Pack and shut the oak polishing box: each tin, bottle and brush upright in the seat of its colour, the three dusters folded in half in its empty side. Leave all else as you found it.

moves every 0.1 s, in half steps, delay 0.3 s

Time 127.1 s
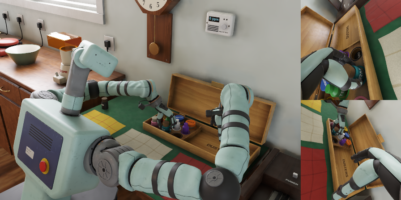C526 R551632462500600500494500600081t513490603i518589604m503590605e532613374 L511672530500600499404500527032t512485604i518440605m503439605e422640565

Li500496500
hold
L497492500i500499500
L497486500
L499476499
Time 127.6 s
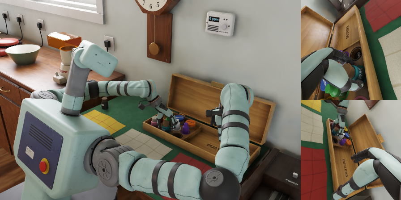C526 R551632462500600500494500600081t513490603i518589604m503590605e532614374 L511672531500600500404500527042t512488604i518434605m503433605e422640565

L499466499
L497460500
L496458499
L497462500
L497472500
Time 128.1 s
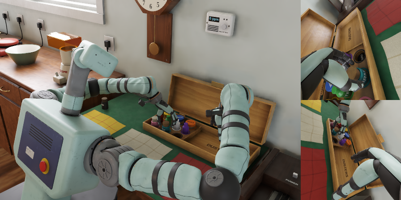C526 R551632462500600500494500600081t513490603i518589604m503590605e532614374 L512666531500600500404500526042t512489604i518433605m503433605e422637565

L497482500
hold
hold
hold
L494494503
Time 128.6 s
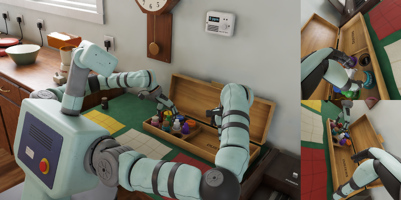C526 R551632462500600500494500600081t513490603i518589604m503590605e532613374 L511659530500600500404500527042t512489604i518433605m503433605e423632565

L489488506
L479478513
L471474522
L460476531500498500500
L451480537500494500500i499499500m500499500
L446488543500492500500
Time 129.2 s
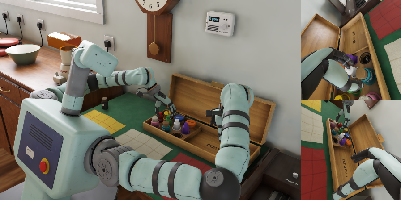C526 R551632462500600500494500600081t513490603i518589604m503590605e532614374 L509657533500600500404500527042t513489604i518433605m503433605e421631566

L443494545500490500500t500501500i500499500
L442496547501488501500
L441498548500488503500i500499500
L441496548499488501500
L441496548500488500500t500501500m500499500
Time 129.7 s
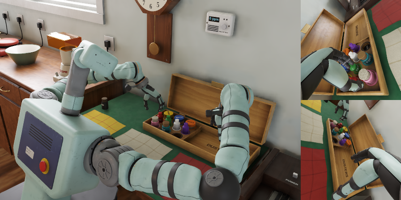C526 R551632462500600500494500600081t513490603i518589604m503590605e532614374 L495654544501600500402501520044t512489604i518433605m503432605e407629572

L439498547500490500500
L439498547500490500500i500499500
L441498548501488501500
L441496548501488501500
L441496548500488500500
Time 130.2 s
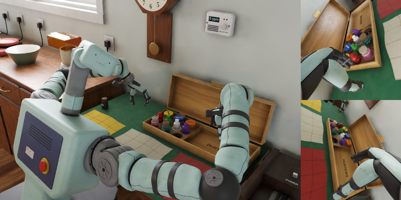C526 R551632462500600500494500600081t513490603i518589604m503590605e532614374 L479654557501600500400501509045t512490604i518432605m503432605e387627574

L441498548499490501500t500501500m500499500
L441498548499490501500
L442498547500488500500i500499500
L441496548501488501500
L439496547501488501500t500501500m500499500
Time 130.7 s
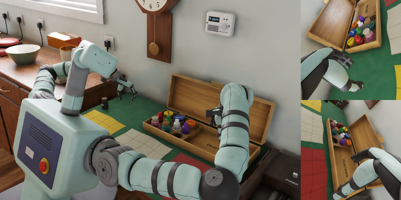C526 R551632462500600500494500600081t513490603i518589604m503590605e532614374 L463654570500600500400500498046t512490604i518431605m503431605e369624572

L439498547500488500500
L442498547500488500500i500499500
L442496547501488501500
L443500545501488501500
L447512541500490500500
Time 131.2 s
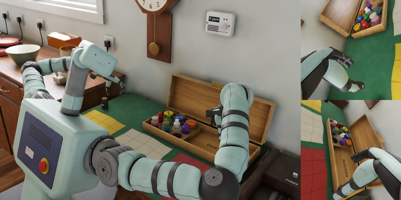C526 R551632462500600500494500600081t513490603i518589604m503590605e532613374 L446654583500600500401500487048t512491604i518430605m503430605e353617565

L456526535500492500500
L471548522
L486564509
L494560500
L496546499
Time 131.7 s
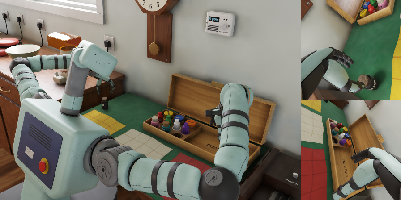C526 R551632462500600500494500600081t513490603i518589604m503590605e532613374 L433658594500600500403500478049t512491604i518430605m503430605e344610558

L499528499
L500516497
hold
hold
hold
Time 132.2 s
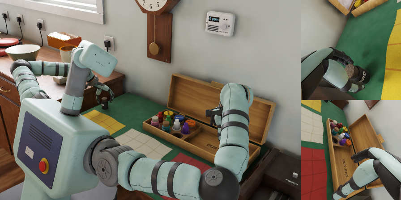C526 R551632462500600500494500600081t513490603i518589604m503590605e532613374 L432671595500600500403500478049t512491604i518430605m503430605e344613559

Lt500494500i500506500m501506500
Lt500488500i500511500m501511500
Lt500488500i500512500m500512500
Lt500495500i500505500m500505500
Lt501497499i500502499m500500499
Lt501491498i500504499m500501499
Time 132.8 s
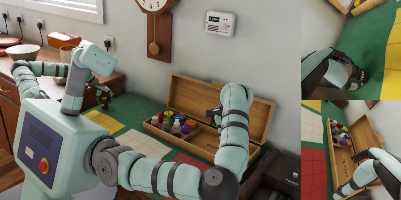C526 R551632462500600500494500600081t513490603i518589604m503590605e532613374 L432672595500600500403500478035t512485605i518437605m504437605e344614559

Lt501487497i500507498m500503498
hold
Lt501488497i500509498m500505499
hold
hold
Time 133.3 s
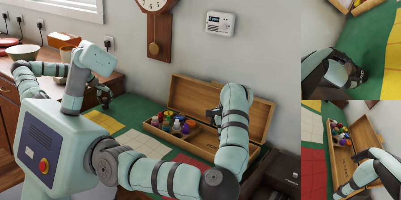C526 R551632462500600500494500600081t513490603i518589604m503590605e532613374 L432672595500600500403500478029t513481604i518439605m503439605e344614559

L499492499t501488498
L499482499
L499468499
L499454499
L499438499
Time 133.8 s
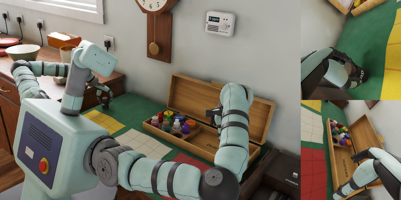C526 R551632462500600500494500600081t513490603i518589604m503590605e532613374 L432671595500600500403500478029t513481604i518439605m503440605e344614559

L501428496
L515432484
L532446469500502500500
L546468461500508500500
L552488453500512500500
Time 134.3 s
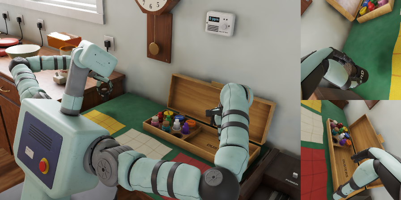C526 R551632462500600500494500600081t513490603i518589604m503590605e532613374 L433657594500600500403500478029t513481604i518440605m503440605e344610558

L555496450500512500500
L557496449499510499500e546528530
L557496449499508499500
L557496449500508500500
L557498449501510499500
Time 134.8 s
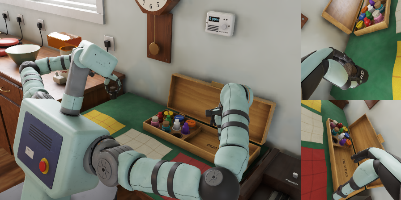C526 R551632462500600500494500600081t513490603i518589604m503590605e532613374 L447652583499600500401500486029t513481604i518440605m503440605e351617564

L558498450500510497500
L558496450499510499500
L557496449500510500500
L557496449500510500500
L555496450500508500500
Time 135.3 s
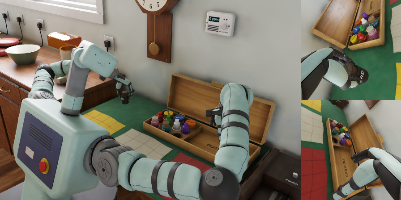C526 R551632462500600500494500600081t513490603i518589604m503590605e532614374 L463652569500600500400500494029t513481604i518440605m503440605e366623571

L555496450500508497500
L557496449500510497500
L557498449499510499500
L555496450500510500500
L555496450500510500500
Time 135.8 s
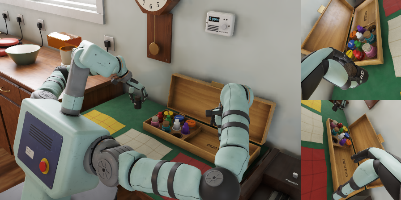C526 R551632462500600500494500600081t513490603i518589604m503590605e532614374 L480651556500600500400500503029t513481604i518440605m503440605e385626574

L555496450500508497500
L555496450500508497500
L555496450500510500500
L557496449500510500500
L557496449500510497500
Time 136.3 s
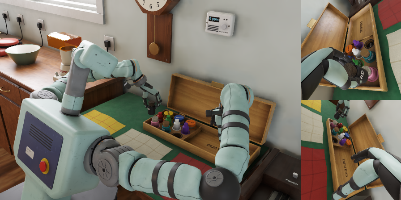C526 R551632462500600500494500600081t513490603i518589604m503590605e532614374 L496651543500600500401500512029t513481604i518440605m503440605e405627572

L555496450500508497500
L554496452500508497500
L552498453500510497500
L548504458499510499500
L537526466500508500500
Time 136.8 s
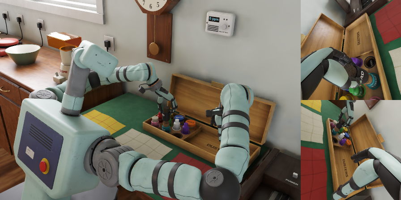C526 R551632462500600500494500600081t513490603i518589604m503590605e532614374 L513651529499600500402499521029t513481604i518440605m503439605e424626565

L523548478
L510550490500500497500t500488497i499508499m501505499
L500544497
L497530500
L497516500
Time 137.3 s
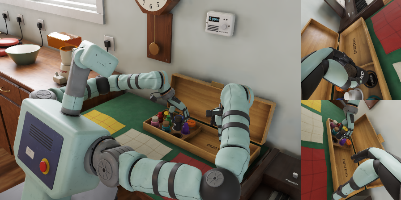C526 R551632462500600500494500600081t513490603i518589604m503590605e532614374 L524659520499600500404499527029t513481604i518440605m503439605e436630556

hold
L496500499
hold
L497496500
L497496500
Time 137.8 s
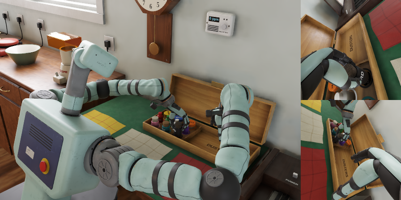C526 R551632462500600500494500600081t513490603i518589604m503590605e532614374 L524665520500600500404500527029t512482604i518440605m504439605e436635556

L496500499
L496504499
L497506500
L497508500
L497506500
L497506500
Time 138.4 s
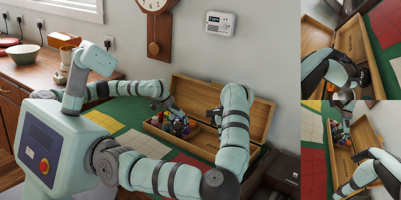C526 R551632462500600500494500600081t513490603i518589604m503590605e532614374 L524667520500600500404500527029t512482604i518440605m504439605e435636556

L496506499
L496506499
L497506500
L497506500
L497502500
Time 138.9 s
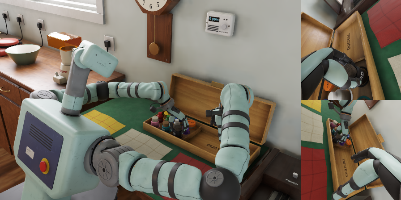C526 R551632462500600500494500600081t513490603i518589604m503590605e532614374 L524669520500600500404500527029t512482604i518440605m504439605e435637556

L497502500t502487497i499507498
hold
hold
L497498500
hold
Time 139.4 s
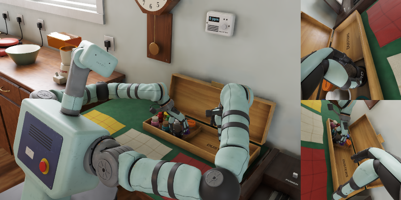C526 R551632462500600500494500600081t513490603i518589604m503590605e532613374 L524670520500600500404500527029t512482604i518441605m504440605e435638556

hold
hold
L497496500
hold
hold
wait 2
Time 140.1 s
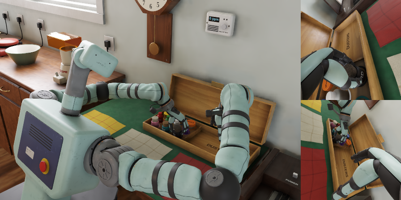C526 R551632462500600500494500600081t513490603i518589604m503590605e532614374 L524670520500600500404500527029t512482604i518441605m504440605e435638556

Lt501494499i499503499m500502499
Lt500501500i500499500m500499500
hold
Lt500502500i500499500m500498500
Lt500502500i500498500m500498500
Lt500503500i500496500m500496500
Lt500504500i500495500m500495500
hold
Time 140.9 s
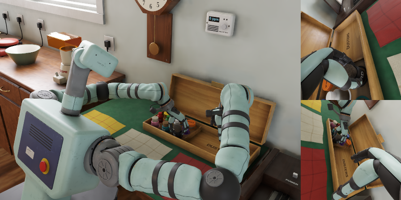C526 R551632462500600500494500600081t513490603i518589604m503590605e532614374 L524670520500600500404500527032t513484604i518439605m504438605e435638556

Lm500498500
hold
L497494500i500499500
L497488500
L497476500
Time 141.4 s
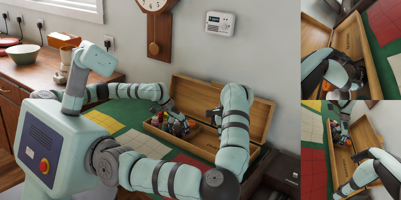C526 R551632462500600500494500600081t513490603i518589604m503590605e532614374 L524670520500600500404500527042t512488604i518434605m504433605e435638556

L497464500
L499458499
L497456500
L497454500
L497454500
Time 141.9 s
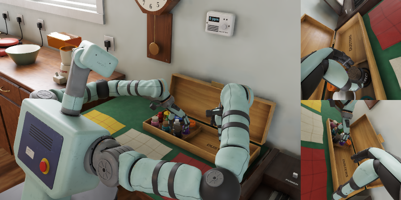C526 R551632462500600500494500600081t513490603i518589604m503590605e532614374 L524665520500600500404500527042t512488604i518433605m504433605e435636556

L497462500
L497472500
L497482500
hold
hold
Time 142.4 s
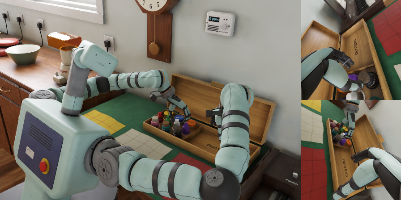C526 R551632462500600500494500600081t513490603i518589604m503590605e532614374 L524655520500600500404500527042t512488604i518433605m504433605e436629556

hold
R496494499 L497498500
R496488499 L497500500
R496482499e497478500 Le498498493
R494476497501500499500e494464497 Le495490487
R496470496e490452496 Le493488485
R496470496e489444497 L496502499e494490483
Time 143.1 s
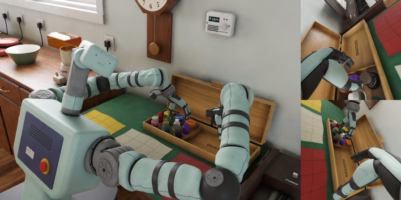C526 R551631462500600500494500600081t513490603i518589604m503590605e532613374 L524654520500600500404500527042t512488604i518433605m504433605e436628556

R496466499e486434498 Le492488482
R496462499e483422498 Le492484479
R496460499e479412499 Le491482478
R496456499e475402501 Le492480476
R494456497e472396504 Le491480475
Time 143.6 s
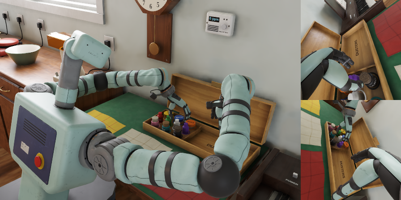C526 R551623461500600501494499600081t513490603i518589604m503590605e530601373 L524654520500600500404500527042t512488604i518433605m504433605e434624553

R496456499e469392507 Le492478473
R499454499e471396511 Le494478472
R497458497e475406515 Le495478470
R496460499e481416515 L497496500e495476470
R497462500e485426516 Le495474470
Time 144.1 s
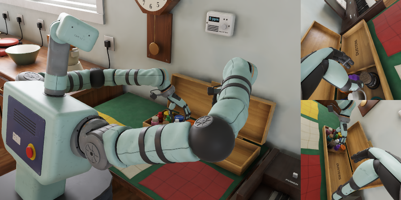C526 R551612461500600501494499600081t513490603i518589604m503590605e523576372 L524654520500600500404500527042t512488604i518433605m504433605e431617547

R497464500e489438514 Le496476472
R497468500e493452513 Le499482475
R497472500e495462511 L497496500e501484479
R497476500500500500500e497470509 Le500486483
R497480500e499480507
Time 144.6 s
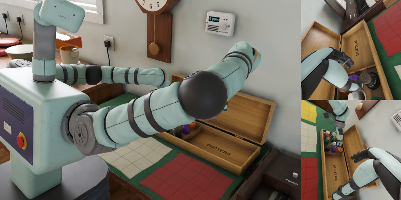C526 R551602461500600501494499600081t513490603i518589604m503590605e518555375 L524654520500600500404500527042t512488604i518433605m504433605e430610540

R497486500e502488507
Re503494506 L497494500
hold
hold
hold
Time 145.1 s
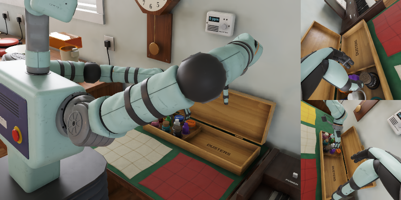C526 R551597462500600501494499600081t513490603i518589604m503590605e517548376 L524654520500600500404500527042t512488604i518433605m504433605e429607536

hold
L492494500500498500500
L486494500500494500500t500501500
L475494501500490500500
L465492502500486500500i500499500m500499500
L456492505500480500500
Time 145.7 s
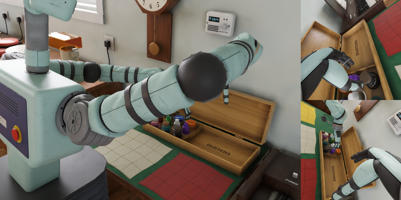C526 R552597462500600501494499600081t513490603i518589604m503590605e517547376 L524654520500600500404500526042t512488604i518433605m504433605e429606536

L448492506500474500500t500501500i500498500
L441492504500474500500m500499500
L438492505500474500500t500502500m500499500
L438494505500474500500t500501500
L436496503500474500500t500501500m500499500
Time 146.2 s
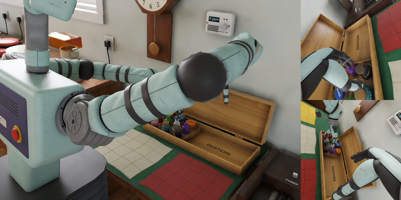C526 R551597462500600501494499600081t513490603i518589604m503590605e517547376 L514653521500600500401500510044t512489604i518432605m504432605e420606544

L436498500499474501500
L436500500499472501500
L441500499500472500500
L445502497500474500500
L449504496499474501500
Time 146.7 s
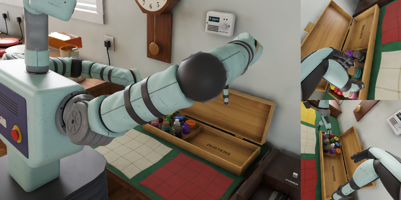C526 R551597462500600501494499600081t513490603i518589604m503590605e517547376 L497652522501600500401501485046t512490604i518431605m504431605e407607552

L450506494499474501500
L447508494500474500500
L443508493501474501500
L442510492500474503500
L442510492499474501500
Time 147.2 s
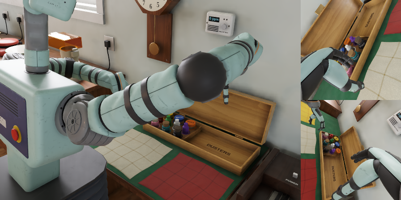C526 R551597462500600501494499600081t513490603i518589604m503590605e517547376 L483654521501600500408501461047t512490604i518431605m504431605e399609554

L440510490500472500500
L443510490500472500500
L455510493499474501500
L463510495500476503500
L463522495501482501500
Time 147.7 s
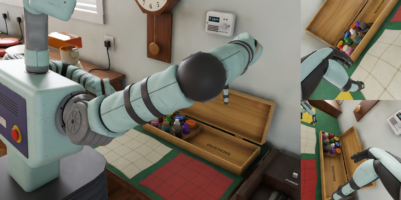C526 R551597462500600501494499600081t513490603i518589604m503590605e517547376 L468657518501600500421501439047t512490604i518431605m504431605e393613555

L462536494500488500500e482522496
L472544495
L486544498
L496532499
L499518499
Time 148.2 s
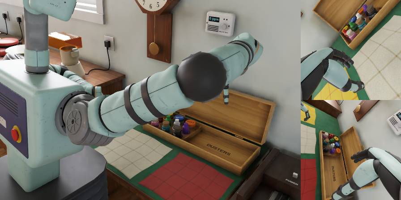C526 R552597461500600501494499600081t513490603i518589604m503590605e517548376 L457663517501600500434500425047t512490604i518431605m504431605e389618554

hold
hold
hold
R497498497499502501500
R500504486496506502500
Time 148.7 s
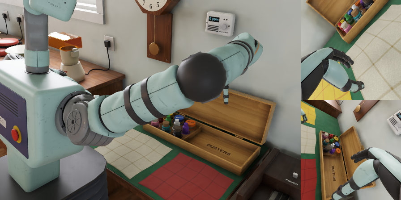C526 R551597462500600501494499600081t513490603i518589604m503590605e517548376 L455671516500600500435500424047t512490604i518431605m504431605e387622552

R503516467493512504500
R508530447488522510500
R509550429482530513500
R505568419476536516500
R496588417474542519500e505550460
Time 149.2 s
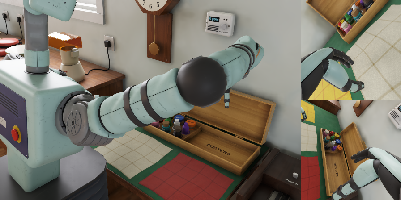C526 R552600457497600497501503600081t513490603i518589604m503590605e517549374 L455671516500600500435500424047t512490604i518431605m504431605e387622552

R484606427471546522500e509564464
R467620444470546523500e516578474
R451628470468542519500e524590487
R435628505469536512500e531600505
R423620537473530505500e539608531 Le500500500
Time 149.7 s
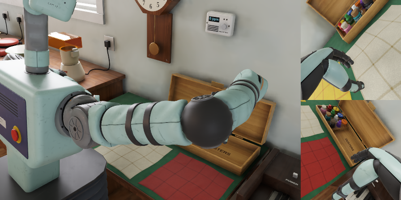C526 R552624436474594479535530589081t513490603i518589604m503590605e518563363 L455671516500600500435500424047t512490604i518431605m504431605e387622552

R414606565477522495500e544600558
R409584587485514483500e543590579
R407560602496510475500e540576601
R407534607508506469500e536550611
R408514603517502467500e529530618
